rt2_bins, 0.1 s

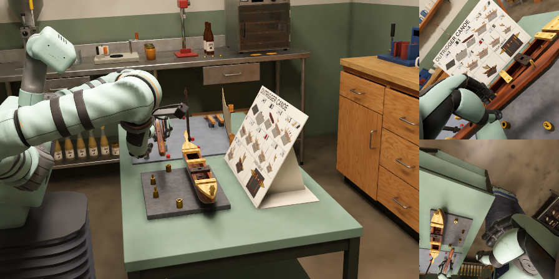R 404 -385 318, 31 93 -20, -42 -5 -90, 20, tips 13 23 105, 20 55 105, 5 56 105. L 462 87 161, 2 0 -100, -100 1 -2, 15, tips 12 -25 105, 20 -52 106, 5 -53 105. Base. Camera 357 -1330 626, 17 93 -32, 98 -20 -5

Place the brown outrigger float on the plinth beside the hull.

0 128 128 128 128 128 128 191 128 128 128 128 128 128 128 128 128 122 113 119 128 128 132 254 128 128 128 128 128 128 128 128 128 128 128 128
